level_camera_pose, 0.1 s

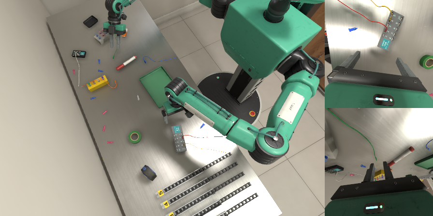R -305 928 752, -14 82 -56, 97 0 -25, 26. L 36 912 321, 6 98 -19, -93 -2 -38, 110. Base. Camera 988, -4 93 37, 100 4 0
R424732438486582444597500475026 L509728330506598481407498462110 B500500500

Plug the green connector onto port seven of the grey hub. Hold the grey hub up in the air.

L508727329508593464404498471110
